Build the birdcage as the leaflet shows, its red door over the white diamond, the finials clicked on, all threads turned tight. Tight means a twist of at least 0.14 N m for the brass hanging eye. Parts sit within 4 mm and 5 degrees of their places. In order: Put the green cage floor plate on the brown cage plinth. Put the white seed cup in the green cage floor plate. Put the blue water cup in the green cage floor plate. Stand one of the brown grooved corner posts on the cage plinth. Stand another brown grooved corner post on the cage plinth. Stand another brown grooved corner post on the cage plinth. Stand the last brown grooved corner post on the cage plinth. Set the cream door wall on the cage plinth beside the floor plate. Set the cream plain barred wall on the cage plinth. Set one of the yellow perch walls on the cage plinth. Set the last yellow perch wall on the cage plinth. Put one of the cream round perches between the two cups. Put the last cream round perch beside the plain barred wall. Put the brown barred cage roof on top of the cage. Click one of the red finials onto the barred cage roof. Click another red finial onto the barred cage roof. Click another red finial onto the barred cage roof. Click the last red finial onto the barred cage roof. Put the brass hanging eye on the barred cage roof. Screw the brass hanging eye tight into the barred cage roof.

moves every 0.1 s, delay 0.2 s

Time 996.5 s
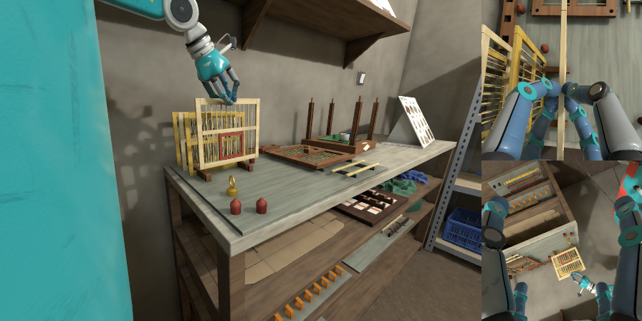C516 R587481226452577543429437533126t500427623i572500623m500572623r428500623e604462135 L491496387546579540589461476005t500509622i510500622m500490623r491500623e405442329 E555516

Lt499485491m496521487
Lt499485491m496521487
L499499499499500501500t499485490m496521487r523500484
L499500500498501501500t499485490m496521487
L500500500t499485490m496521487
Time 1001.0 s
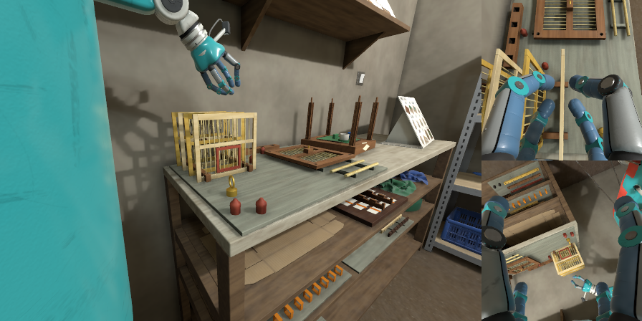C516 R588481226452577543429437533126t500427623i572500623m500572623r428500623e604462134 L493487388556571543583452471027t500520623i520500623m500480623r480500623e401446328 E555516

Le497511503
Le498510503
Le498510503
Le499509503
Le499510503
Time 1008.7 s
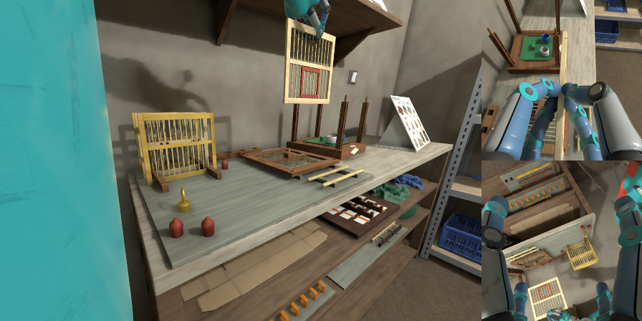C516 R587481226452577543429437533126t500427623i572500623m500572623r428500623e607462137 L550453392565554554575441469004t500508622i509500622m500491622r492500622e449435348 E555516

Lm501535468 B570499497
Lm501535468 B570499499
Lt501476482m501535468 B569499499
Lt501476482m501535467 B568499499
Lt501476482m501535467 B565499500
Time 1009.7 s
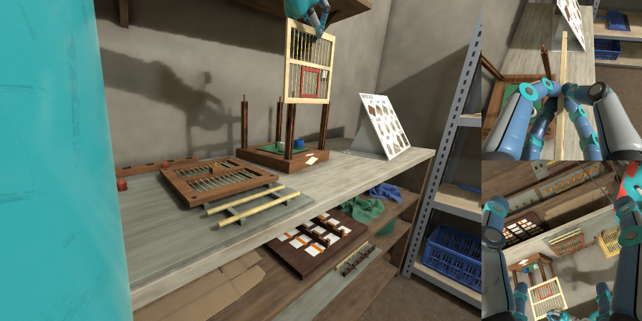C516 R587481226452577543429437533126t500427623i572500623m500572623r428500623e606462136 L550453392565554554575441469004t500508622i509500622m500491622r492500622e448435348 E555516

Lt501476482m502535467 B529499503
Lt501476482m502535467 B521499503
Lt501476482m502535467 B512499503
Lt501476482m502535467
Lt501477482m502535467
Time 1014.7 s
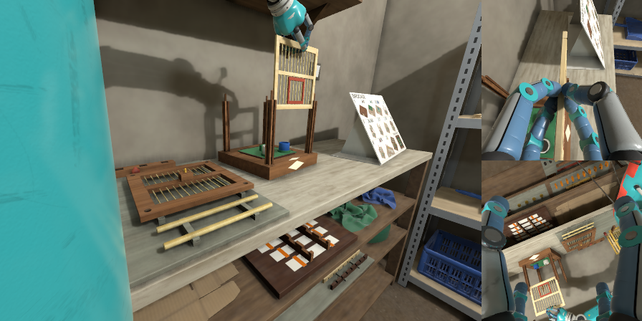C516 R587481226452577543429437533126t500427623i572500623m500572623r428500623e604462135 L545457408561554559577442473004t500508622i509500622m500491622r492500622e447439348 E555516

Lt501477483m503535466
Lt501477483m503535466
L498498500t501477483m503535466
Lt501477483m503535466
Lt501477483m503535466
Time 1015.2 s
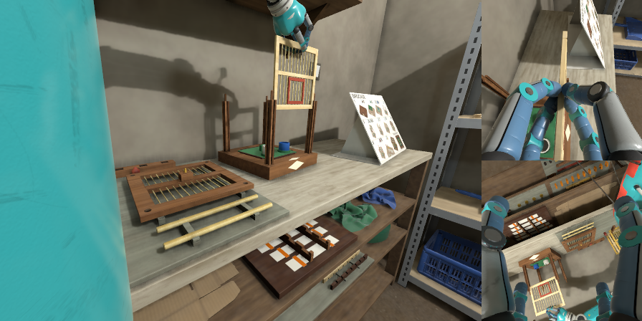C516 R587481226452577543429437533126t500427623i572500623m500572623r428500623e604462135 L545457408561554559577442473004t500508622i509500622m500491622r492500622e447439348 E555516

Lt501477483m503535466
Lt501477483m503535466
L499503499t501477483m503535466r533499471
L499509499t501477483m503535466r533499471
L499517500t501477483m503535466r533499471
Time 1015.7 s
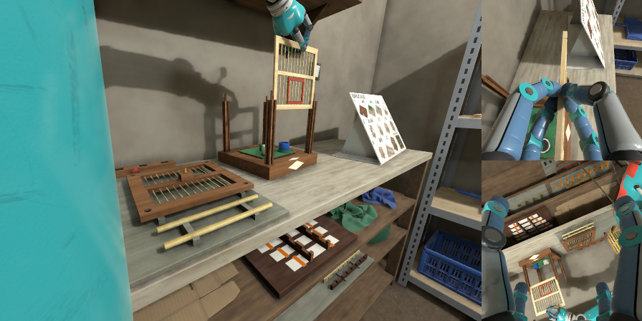C516 R587481226452577543429437533126t500427623i572500623m500572623r428500623e604462135 L545458408561553559577442473004t500508622i509500622m500491622r492500622e446439348 E555516

L499525500t501477483i464499464m503535466r533499471e498503501
L499529500t501477483m503535466r533499471
L499529499500500500500t501477483m503535466r533499471
L499530499t501477483m503535466r533499471
L500531499t501477483m503535466r533499471
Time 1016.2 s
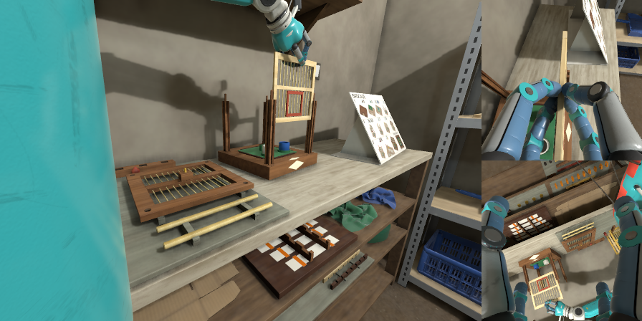C516 R587481226452577543429437533126t500427623i572500623m500572623r428500623e604462135 L545470408561554559577442473004t500509622i509500622m500491622r492500622e445442349 E555516

L499531499t501477483m503535466r533499471
L499531499t501477483m503535466r533499471
L499529500t501477483m503535466r533499471
L500527500t501477483m503535466r533499471
L500521499t501477483m503535465r533499471
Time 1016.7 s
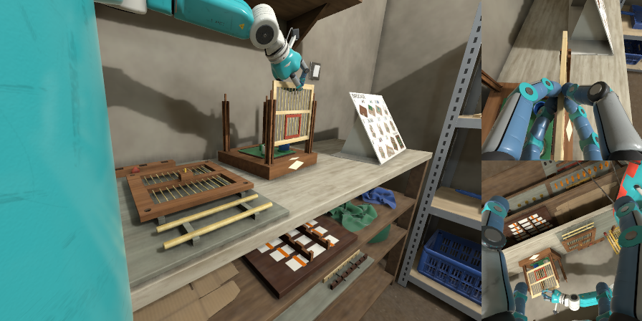C516 R587481226452577543429437533126t500427623i572500623m500572623r428500623e604462135 L545488408561554559577442473004t500509622i509500622m500491622r492500622e446447351 E555516

L499516499t501477483m503535465r533499471
L499509499t501478483m503535466r533499471e502501501
Lt501477483m503535466r533499471
Lt501477483m503535466r533499471
Lt501477483m503535466r533499471
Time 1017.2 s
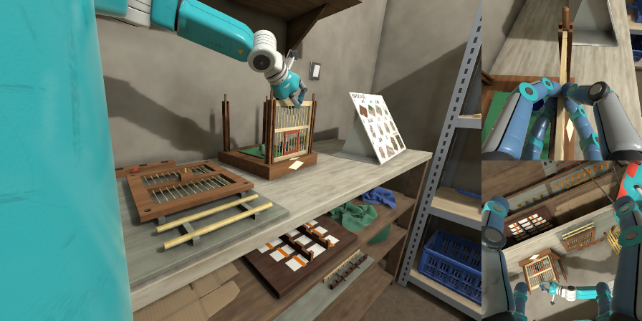C516 R587481226452577543429437533126t500427623i572500623m500572623r428500623e604462135 L545498408561554558577442473004t500509622i509500622m500491622r492500622e447449352 E555516

Lt501479486i466499469m502533471r530499475
Lt501490495i482500489m502517489r516500491
Lt500501500i501500500m500500501r500500501
Lt500502500i502500500m500499500r499500500
Lt500502499i502500499m500498499r498500499
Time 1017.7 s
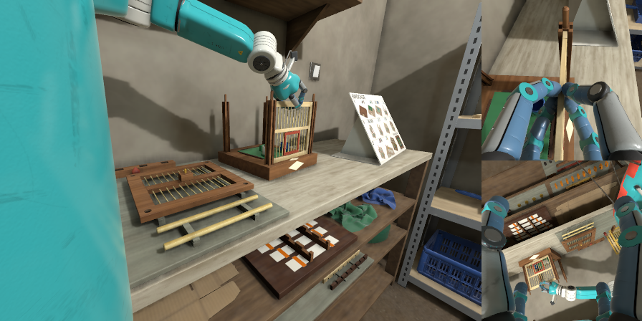C516 R587481226452577543429437533126t500427623i572500623m500572623r428500623e604462135 L545498408561554558577442473006t500509622i510500623m500490622r491500623e447449352 E555516

L499499501t500503499i503500499m500497499r497500499
Lt500507500i507500500m500493500r492500500
Lt500509501i508500500m500492500r491500500
L499498499t500506501i506500501
Lt500502501i503500501m500497501r497500501
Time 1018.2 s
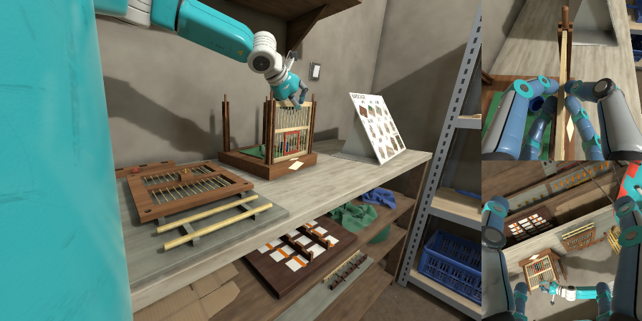C516 R587481226452577543429437533126t500427623i572500623m500572623r428500623e604462135 L545498408561554558577443473018t500516622i516500622m500485623r485500622e447449352 E555516

hold
L499490500
L499478500
L493471506
L484471515
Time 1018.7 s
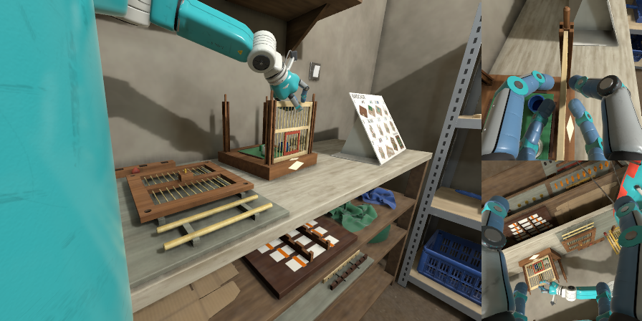C516 R587481226452577543429437533126t500427623i572500623m500572623r428500623e604462134 L545497408561554558577443473026t500520623i520500623m500480623r480500623e447449352 E555516

L471479517500503499500
L458487513500507498500
L452492502500507497500
L453496491501505498500
L462500487
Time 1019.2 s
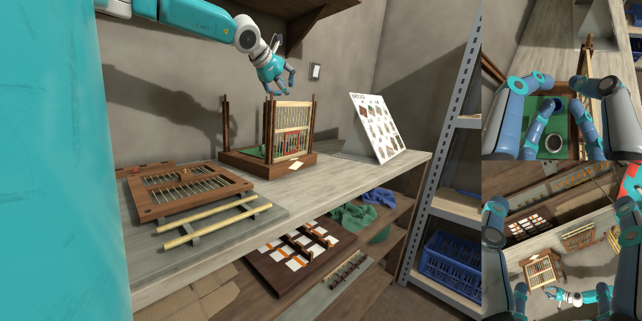C516 R588481226452577543430437533126t500427623i572500623m500572623r428500623e604462134 L530485415565553555574441468026t500519623i520500623m500480624r480500623e430449348 E555516

L471501488
L483500493
L492499497
hold
hold
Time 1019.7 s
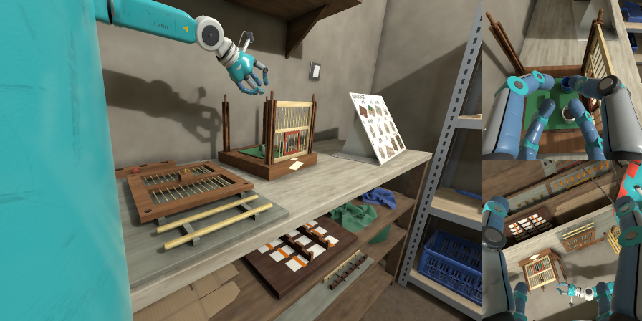C516 R587481226452577543429437533126t500427623i572500623m500572623r428500623e604462135 L514485410567551553573441465026t500519623i520500623m500480624r480500623e417452343 E555516

hold
hold
hold
L500499500
hold
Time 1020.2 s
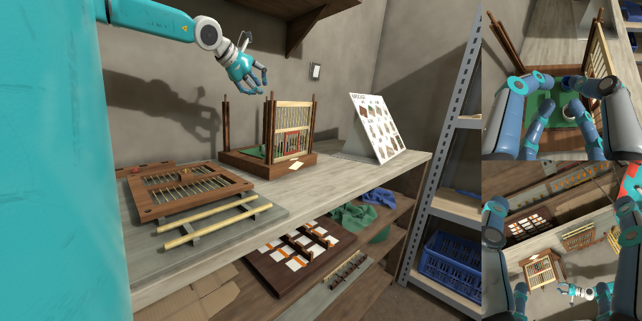C516 R587481226452577543429437533126t500427623i572500623m500572623r428500623e604462135 L514485410567552553573441466026t500519623i520500623m500480624r480500623e417452343 E555516

hold
L500499499
B497500501
B491500501
B483500500
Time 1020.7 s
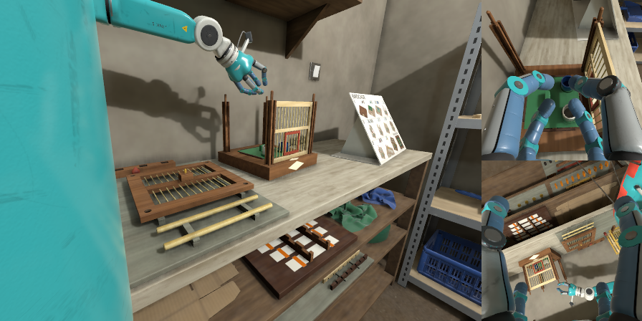C516 R588481226452577543429437533126t500427623i572500623m500572623r428500623e603462134 L514485410567552553573441466026t500519623i520500623m500480624r480500623e416452343 E555516

B474500497
B466501495
B458501494
L500498500 B452502494
B446502494
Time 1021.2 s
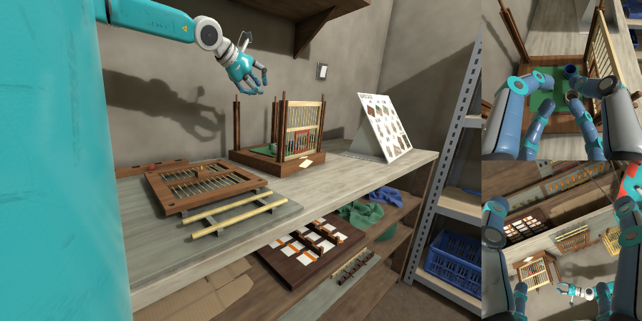C516 R587481226452577543430437533126t500427623i572500623m500572623r428500623e601462133 L514485410567552553573441466026t500519623i520500623m500480624r480500623e414452342 E555516

B440502495
B436502496
B433502497
B431502498
B431502500
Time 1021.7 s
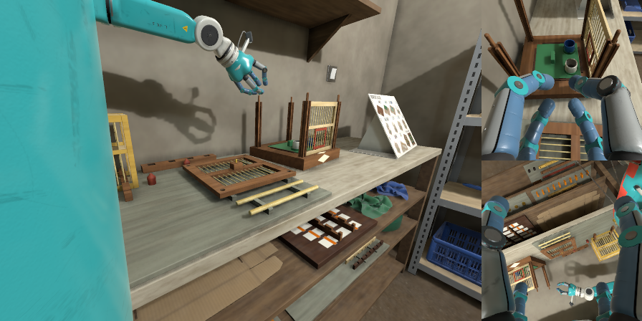C516 R587481226452577543430437533126t500427623i572500623m500572623r428500623e600462132 L514485410567552553573441466026t500519623i520500623m500480624r480500623e414452341 E555516

B430501501
B431501501
B434501502
B438501502
B443501502
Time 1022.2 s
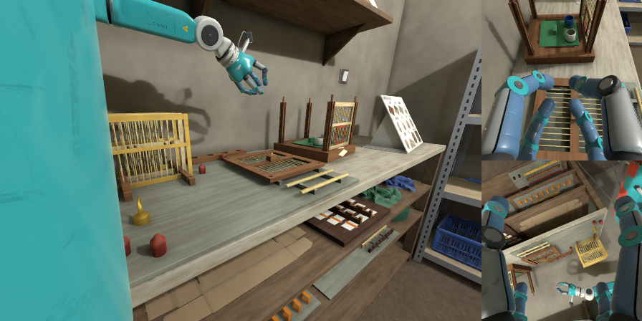C516 R587481226452577543429437533126t500427623i572500623m500572623r428500623e601462133 L515485410567551553573441466026t500519623i520500623m500480624r480500623e415452342 E555516

B448501502
B454501502
B461501502
B469501502
B477501502
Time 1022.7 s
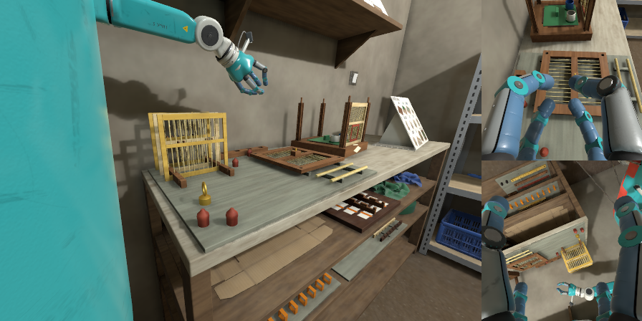C515 R587481226452577543429437533126t500427623i572500623m500572623r428500623e603462134 L515485410567551553573441466026t500519623i520500623m500480624r480500623e416452343 E555516

B485501502
hold
hold
hold
hold
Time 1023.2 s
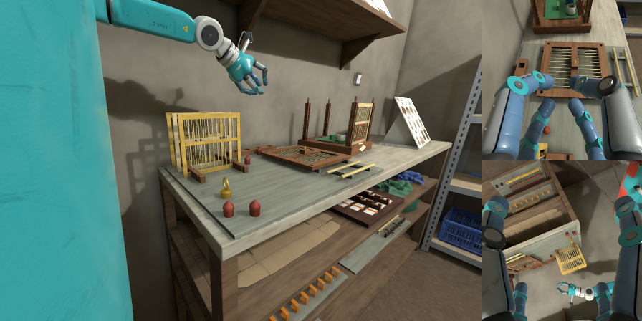C516 R587481226452577543429437533126t500427623i572500623m500572623r428500623e604462135 L515485410567551553573441466026t500519623i520500623m500480624r480500623e417452344 E555516

hold
hold
hold
L490504505 B500500500
L479508509500501500500
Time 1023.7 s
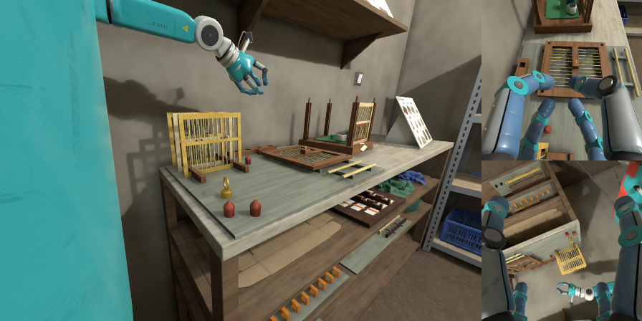C516 R587481226452577543429437533126t500427623i572500623m500572623r428500623e604462135 L515485410567552553573441466026t500519623i520500623m500480624r480500623e417452343 E555516

L466511508500502499500
L459511504500503499500
L454510501500503499500
L453511500500503499500
L455513500
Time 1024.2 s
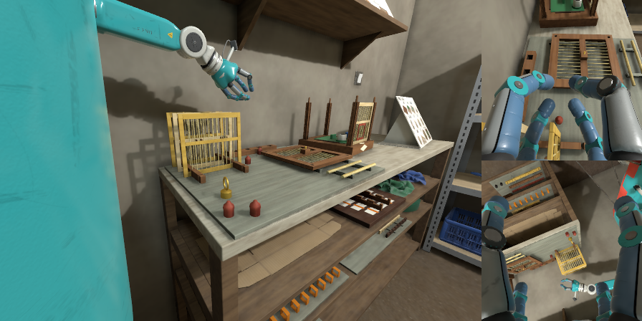C516 R587481226452577543429437533126t500427623i572500623m500572623r428500623e604462135 L499491413569551551571440464026t500519623i520500623m500480624r480500623e406455337 E555516

L458513499e477518482
L466510498500501500500
L475507498
L486504499500500500500
hold
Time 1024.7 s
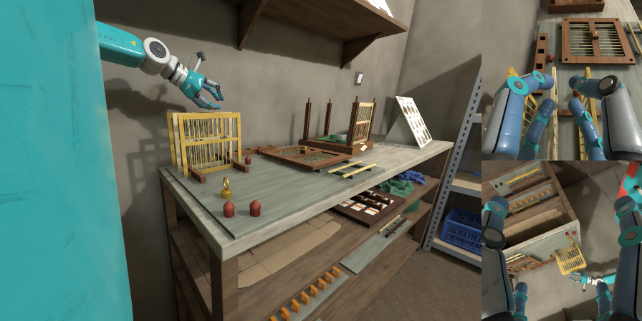C516 R587481226452577543429437533126t500427623i572500623m500572623r428500623e604462135 L477497413571550549570439462026t500519623i520500623m500480624r480500623e395463329 E555516

L500499500
hold
L499500500
L497507499501500500500
L496514498
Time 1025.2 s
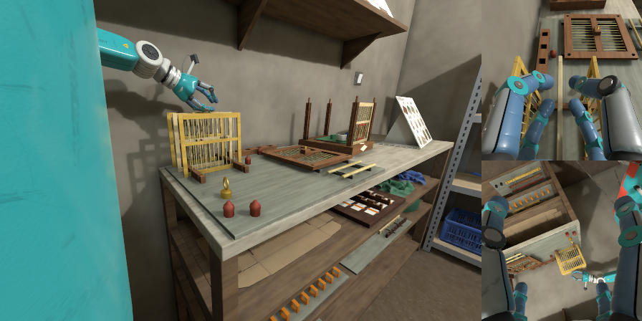C516 R587481226452577543429437533126t500427623i572500623m500572623r428500623e604462135 L475498413571550550570439462026t500519623i520500623m500480624r480500623e395464328 E555516

L497517499
L498516499
L499509500
hold
hold
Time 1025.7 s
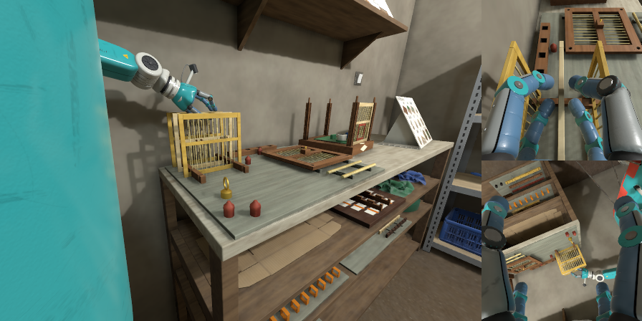C516 R587481226452577543429437533126t500427623i572500623m500572623r428500623e604462135 L474506413571550550570440461026t500519623i520500623m500480624r480500623e394466328 E555516

hold
Lt500495500i494500500m500506500r506500500
L500499499
Lt500495500i494500500m500506500r506500500
Lt500495500i494500500m500506500r506500500
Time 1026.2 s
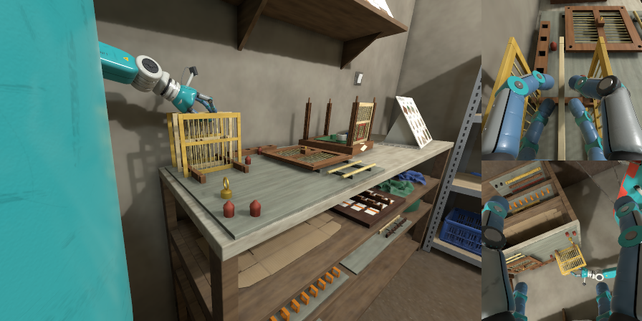C516 R587481226452577543429437533126t500427623i572500623m500572623r428500623e604462135 L474507413571550550570440461024t500519623i519500623m500481624r481500624e395466328 E555516

Lt500495500i494500500m500506500r506500500
Lt500495499i494500499m500507499r506500499
Lt500498499i497500498m500504498r503500498
Lt500488493i482500489m500519489r518500489
Lt500478485i469500476m500531475r531500475
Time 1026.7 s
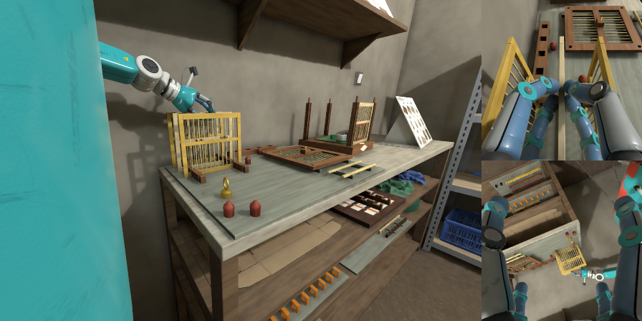C516 R587481226452577543429437533126t500427623i572500623m500572623r428500623e604462135 L474507413571550550570440461010t500512624i512500624m500488625r489500624e395466328 E555516

Lt500473478i463500466m500537464r537500465
L500494500t500474480i465500468m500536466
L500485500t500475480m500535467r535500467
L500479499r535500468
L499478499
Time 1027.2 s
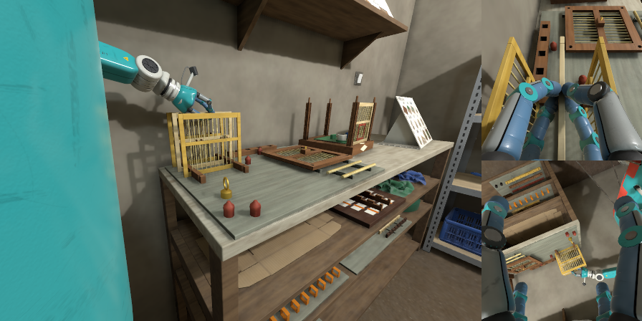C516 R587481226452577543429437533126t500427623i572500623m500572623r428500623e604462134 L474505413571550550570440462004t500509622i509500622m500491622r491500622e394465328 E555516

L504478502
L513478507500500499500
L522475510500499499500
L527469513
L528465514500498500500
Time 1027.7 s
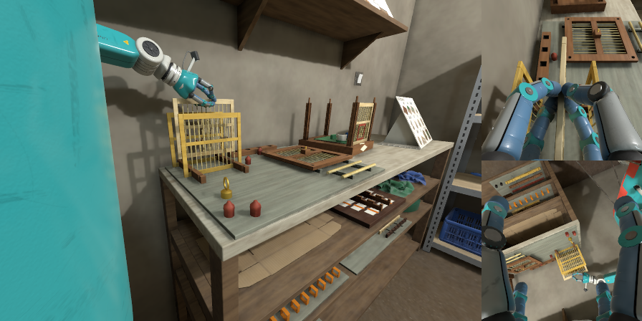C516 R587481226452577543429437533126t500427623i572500623m500572623r428500623e604462135 L477495414571550550570439461004t500509622i509500622m500491622r491500622e396462329 E555516

L527463514500498500500
L523466511500498500500
L519472509
L512481506500499500500
hold
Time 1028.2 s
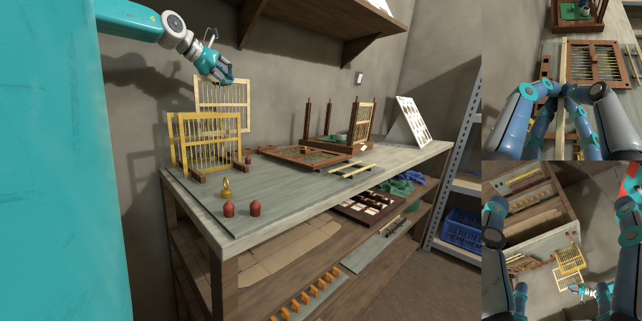C516 R587481226452577543429437533126t500427623i572500623m500572623r428500623e604462134 L492476422569550552571439464004t500509622i509500622m500491622r491500622e409454339 E555516

hold
hold
hold
hold
B504500500
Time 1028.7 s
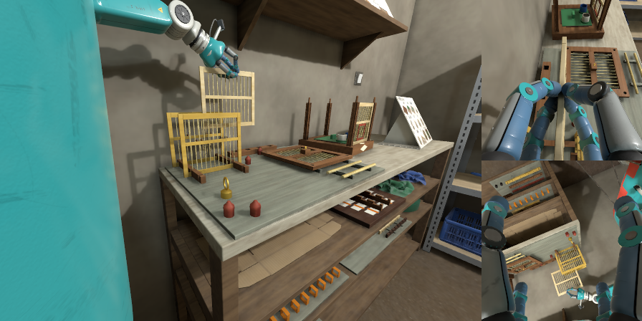C516 R587481226452577543429437533126t500427623i572500623m500572623r428500623e604462135 L494473423569550553571439464004t500509622i509500622m500491622r491500622e411453340 E555516

B511500500
B518500500
B525500499
B532500499
B539500499
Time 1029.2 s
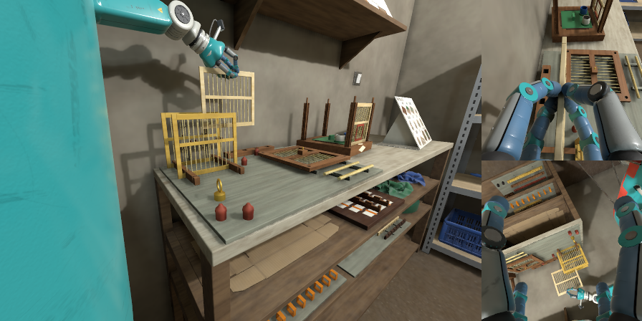C516 R587481226452577543429437533126t500427623i572500623m500572623r428500623e604462135 L494473423569549553571439464004t500509622i509500622m500491622r491500622e411453340 E555516

B546500499
B552500498
B557500498
B561500498
B565499497
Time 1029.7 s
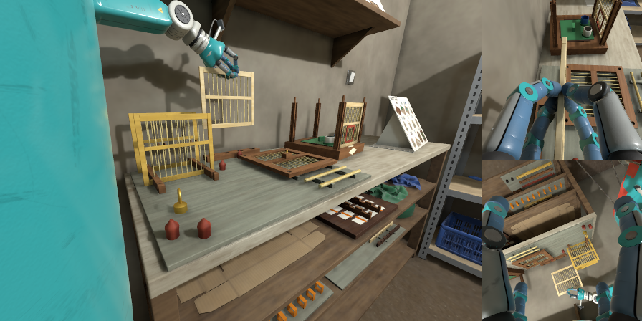C516 R587481226452577543429437533126t500427623i572500623m500572623r428500623e601462133 L494473423569550553571439464004t500509622i509500622m500491622r491500622e408453338 E555516

B567499497
B569499499
B571499500
B571499499
B570499499
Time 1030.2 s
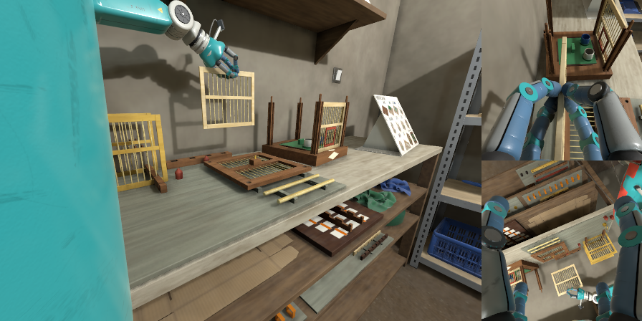C516 R587481226452577543429437533126t500427623i572500623m500572623r428500623e604462135 L494473423569549553571439464004t500509622i509500622m500491622r491500622e411453340 E555516

B569499501
B567499502
Lt500476481i465500467 B564499502
B560500502
B555500502
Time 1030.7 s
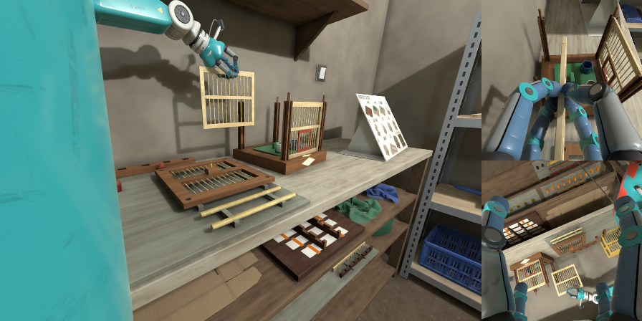C516 R587481226452577543429437533126t500427623i572500623m500572623r428500623e604462134 L494473423569550553571439464004t500509622i509500622m500491622r491500622e410453340 E555516

B550500502
B544500501
B537500501
B530500501
B523500501
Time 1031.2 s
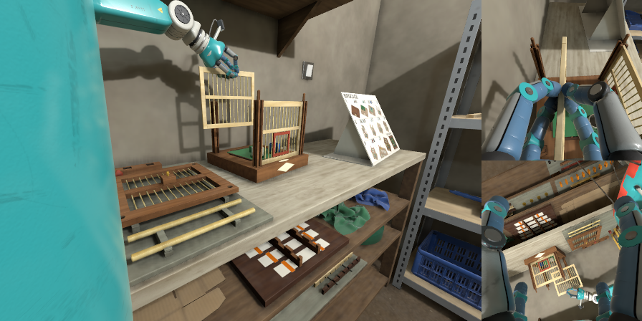C516 R588481226452577542430437533126t500427623i572500623m500572623r428500623e604462134 L494473423569550553571439465004t500509622i509500622m500491622r491500622e410453340 E555516

B516500501
B508500501
hold
hold
hold
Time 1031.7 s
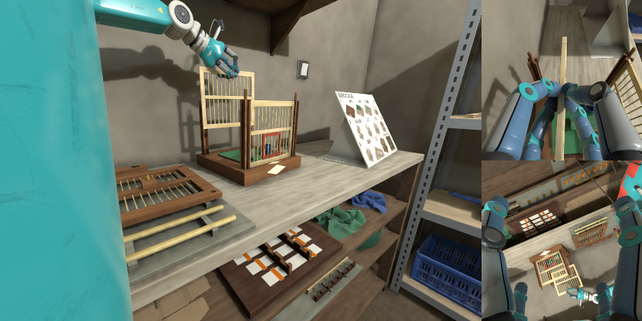C516 R587481226452577542430437533126t500427623i572500623m500572623r428500623e603462134 L494473423569550553571439465004t500509622i509500622m500491622r491500622e410453339 E555516

hold
L501489504500499500500 B500500500
L501477509
L503468513500498500500
L504463515501497501500
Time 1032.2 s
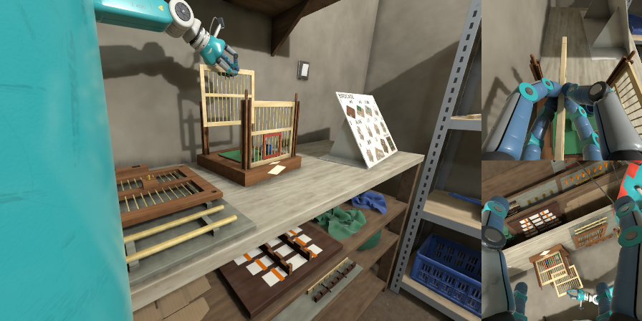C516 R587481226452577543429437533126t500427623i572500623m500572623r428500623e604462135 L495469425569550553571439465004t500509622i509500622m500491622r491500622e413452341 E555516

L504462516501497501500
L503465516501497500500
L503475515501495501500
L502486513501494502500
L501493507
